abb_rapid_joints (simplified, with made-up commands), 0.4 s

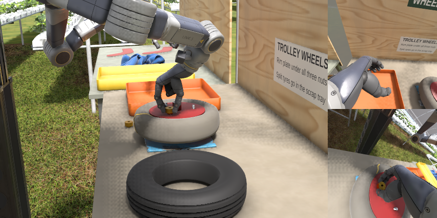R joints 33 71 -100 70 111 -85 -108, 416 -118 111, 0 0 -100, -80 60 0, 19, tips 16 30 124, 23 63 125, 6 65 125, -10 42 56, -22 41 51. L joints 95 30 -68 109 65 -71 18, 463 294 240, 23 -64 -73, -96 -28 -6, 63, tips 15 -8 124, 21 -86 125, 4 -86 125, -12 -87 122, -28 -89 109. Torso joints 716. Base. Camera 286 -1257 457, 9 95 -29, 99 -11 -3
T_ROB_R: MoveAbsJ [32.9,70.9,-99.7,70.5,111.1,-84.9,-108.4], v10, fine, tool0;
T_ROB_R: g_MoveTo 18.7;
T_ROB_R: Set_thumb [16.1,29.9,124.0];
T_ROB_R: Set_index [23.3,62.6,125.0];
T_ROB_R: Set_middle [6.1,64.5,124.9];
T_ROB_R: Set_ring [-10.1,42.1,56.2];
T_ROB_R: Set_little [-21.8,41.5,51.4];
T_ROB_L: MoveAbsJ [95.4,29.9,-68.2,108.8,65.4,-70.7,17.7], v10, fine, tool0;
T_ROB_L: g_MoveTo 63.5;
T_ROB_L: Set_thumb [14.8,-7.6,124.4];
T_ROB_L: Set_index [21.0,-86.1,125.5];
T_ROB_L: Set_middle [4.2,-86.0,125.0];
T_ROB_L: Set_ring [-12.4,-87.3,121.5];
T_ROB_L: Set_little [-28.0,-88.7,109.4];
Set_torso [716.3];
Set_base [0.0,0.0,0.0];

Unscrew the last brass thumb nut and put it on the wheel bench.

T_ROB_R: MoveAbsJ [14.6,75.2,-104.6,62.6,103.4,-101.6,-147.0], v200, fine, tool0;
T_ROB_R: g_MoveTo 3.7;
T_ROB_R: Set_thumb [14.9,47.9,117.9];
T_ROB_R: Set_index [22.3,53.6,122.0];
T_ROB_R: Set_middle [6.2,55.6,120.9];
T_ROB_R: Set_ring [-10.6,41.8,56.3];
T_ROB_R: Set_little [-21.4,41.4,51.3];
T_ROB_L: MoveAbsJ [95.6,29.8,-68.3,108.9,65.4,-70.8,17.5], v10, fine, tool0;
T_ROB_L: g_MoveTo 63.8;
T_ROB_L: Set_thumb [15.1,-7.4,124.3];
T_ROB_L: Set_index [21.0,-86.0,125.4];
T_ROB_L: Set_middle [4.2,-85.7,125.0];
T_ROB_L: Set_little [-28.0,-88.7,109.5];
Set_base [0.0,0.1,0.0];
